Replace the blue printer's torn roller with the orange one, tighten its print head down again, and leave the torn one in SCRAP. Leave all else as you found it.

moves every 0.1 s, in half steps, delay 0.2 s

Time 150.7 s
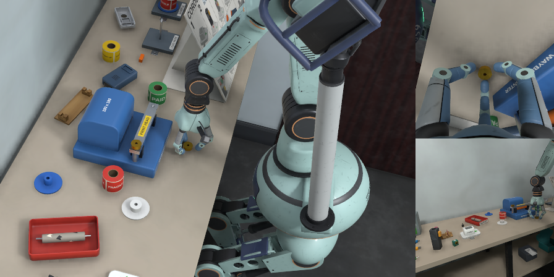C547 R532832549500600500401500513038t500473647i523513646m477514647e581697551

hold
Rt500506500i495497500m505497500
Rt500512500i490494500m511494500
Rt500512500i490494500m511494500
Rt500502499i497498499m504498498
Rt500506496i491495494m509494494
Rt500512493i484491490m516490490
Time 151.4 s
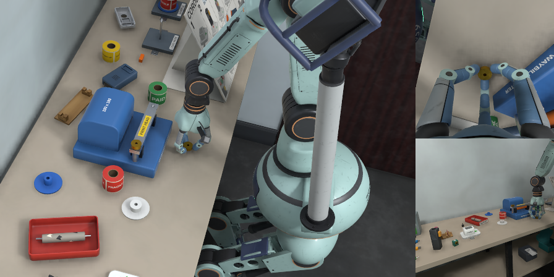C547 R532832549500600500401500513023t500481647i517510647m483510648e581697551

R500498500t500514493i482490489m518490489
R500486500500498500500i483491491
R500472500500492500500
R500454500500462500500
R500440500500430500500
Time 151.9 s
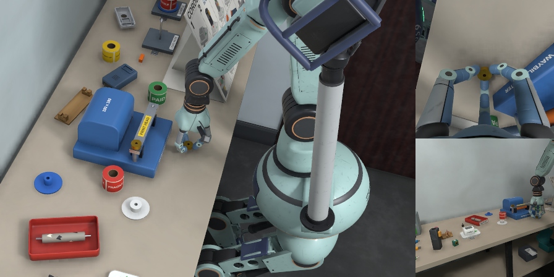C547 R532830549500600500401500513021t500482646i516508645m484509646e582697551

R500436500500408500500
R498440500500400500500
R496440502500398500500
R494440503500396498500
R483446508500398498500
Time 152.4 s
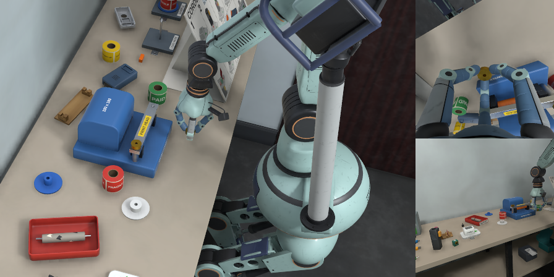C547 R532815549499600500414500449021t500482646i516508645m484509646e597695551

R470452517500396500500
R457468524500394500500
R451484527500394500500
R446494531500396500500
R446498531500398500500
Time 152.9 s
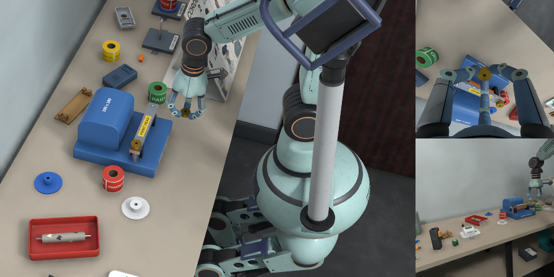C547 R526801553500600500495500400021t500482646i516508645m484509646e600694550

R446500531500396500500
R446502531500398502500
R449508527500410502500
R457514524500428502500
R474518515502458502500
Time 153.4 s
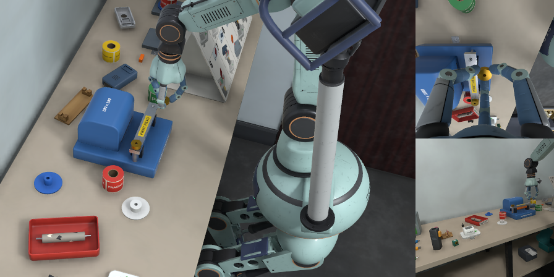C547 R511801561501600500580499440021t500482646i516508645m484509646e586696551

R489518505
R500512500500498500500
R502504500500500500500
R500500500
hold
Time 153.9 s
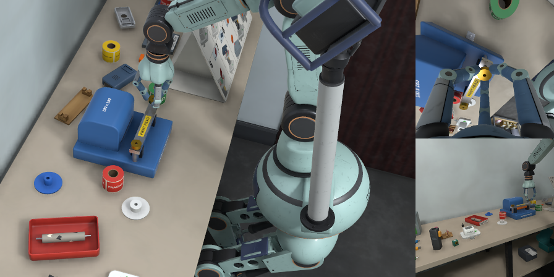C547 R505805564500600500596500471021t500482646i516508645m484509646e578698552

R500500500
R500508500
R500514500
R500516500i483493492m517489490
R500514500500504500500
R500508500500524500500
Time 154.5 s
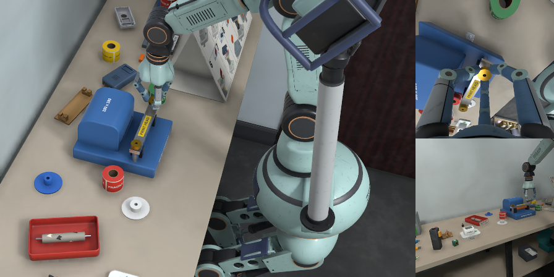C547 R505807565500600500596500471021t500482646i516508645m484509646e578698552

R500502500500552500500
R500500500500582500500
R500500498500604500500
R500500498500616500500
R500502500500616500500
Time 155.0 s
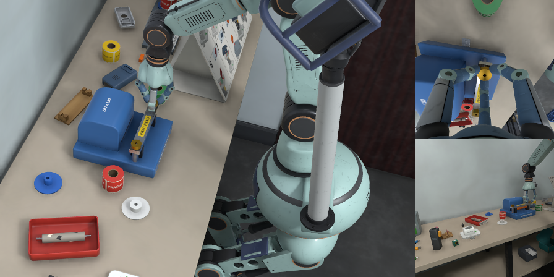C547 R505808565500600500579500438021t500482645i516509646m484509646e577699552

R500502500500620500500
R498500498500618500500
R498500500500618500500
R498502500500618500500
R500502500500616500500
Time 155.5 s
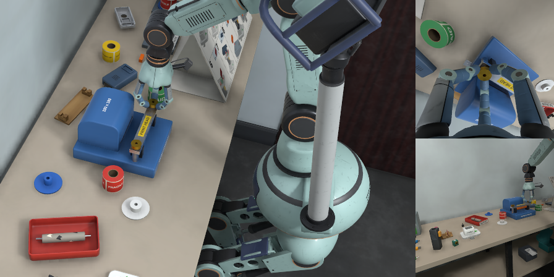C547 R505808565500600500479500402021t500482646i516509646m484509646e577699552

R500500500500616500500
R498500500500618500500i484491491m518490490
R500502500500618500500
R500502500500616500500
R500500500500620500500
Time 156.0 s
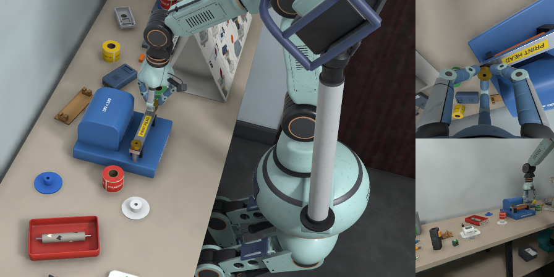C547 R505808564500600500403500476021t500482646i516509646m484509646e577699552

R500500502500618500500
R500502500500618500500
R500502500500616500500
R500500500500620500500
R502500500500618500500i483493491
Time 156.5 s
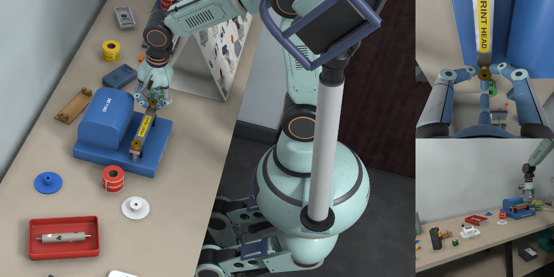C547 R505808564500600500435500576021t500482645i516508646m484509646e577699552

R502502500500618500500
R502502500500618500500
R502500500500618500500
R502500500500618500500
R502502500500618500500
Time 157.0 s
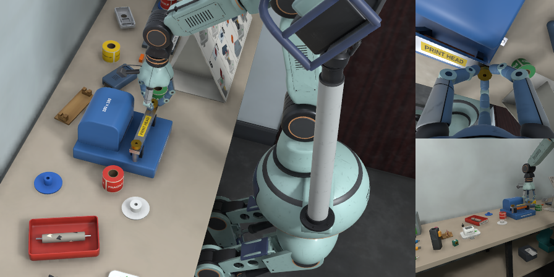C547 R505808565500600500540500592021t500482645i516508646m484509646e576699552

R502502498500616500500
R500500498500608498500
R500502500500568498500
hold
R502500498500504500500
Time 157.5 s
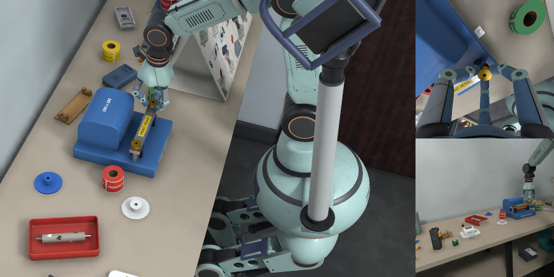C547 R505808565500600500600500506021t500482645i516509646m484509646e576699553

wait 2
Rt500510496i487495494m513492493
Rt500503499i495498498m505497498
Rt500499500i501500500m499501500
R500502500t500497500i503501500m497502500
Rt500497500i503502500m497502500
hold
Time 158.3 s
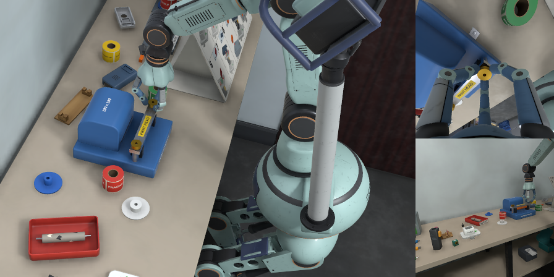C547 R505808565500600500600500495024t500480646i518509646m483510646e577699552

Rm498501500
Rt500498500i501501500m498501500
R500500500500496500500i501502500
R500500498500474500500t500498500
R500500498500448500500m499501500
R500498500500420500500
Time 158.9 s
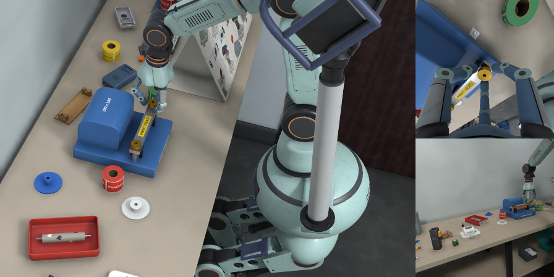C547 R505809565500600500600500497032t500476646i521511646m479512646e576699553

R500498500500396500500
R500500500500384502500
R500500500500382502500
R500500500500384500500
R500500500500384498500
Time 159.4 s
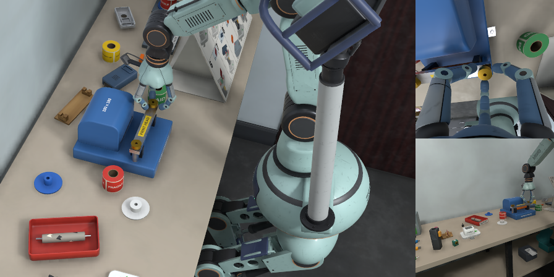C547 R505809564500600500571500570034t500475646i521512646m478513646e577699552

R500500500498384500500
R500500500498382500500
R500500500500384500500
R500500500500382500500
R500498500500384500500
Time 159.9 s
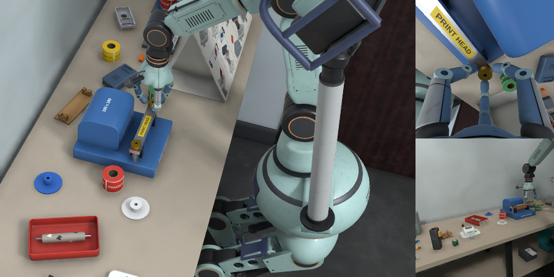C547 R505808564500600500469500595034t500475646i521512646m478513646e577699552

R500498500500382500500
R500500500500384500500
R500500500500382500500
R500500500500382500500
R500500500500384500500
